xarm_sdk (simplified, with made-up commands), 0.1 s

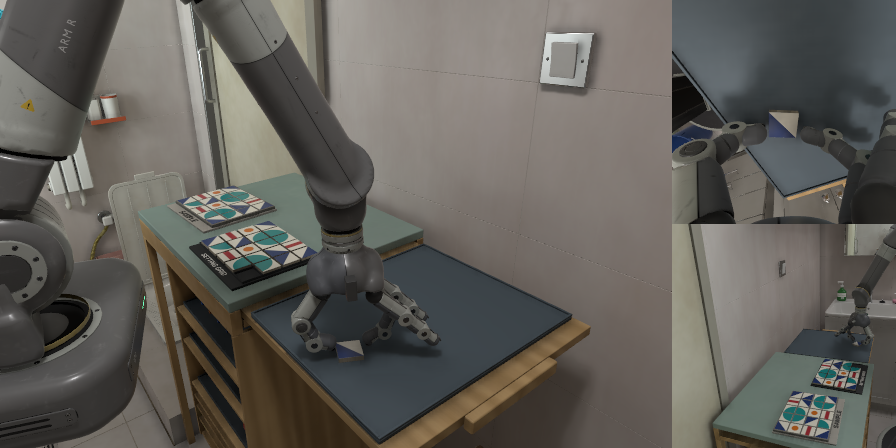R 458 54 852, 3 -1 -100, 99 -13 3, 41, tips 0 -33 158, 30 125 157, 0 31 160, -30 125 157. Base. Camera 285 -550 1341, 23 88 -41, 96 -27 -3
arm.set_servo_cartesian([457.7, 54.4, 851.7, 178.1, 0.2, 82.6])
arm.set_gripper_position(226)
arm.move_thumb(0.0, -33.1, 158.0)
arm.move_index(30.3, 124.9, 156.7)
arm.move_middle(0.0, 30.7, 160.3)
arm.move_ring(-30.3, 124.8, 156.8)
base.move(0.0, 0.0, 0.0)

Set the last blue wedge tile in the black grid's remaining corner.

arm.set_servo_cartesian([457.8, 54.5, 846.6, 178.1, 0.2, 82.6])
arm.set_gripper_position(228)
arm.move_thumb(0.0, -32.9, 158.0)
arm.move_index(30.3, 124.8, 156.8)
arm.move_middle(0.0, 30.8, 160.2)
arm.move_ring(-30.3, 124.3, 156.4)
base.move(0.1, 0.0, 0.0)
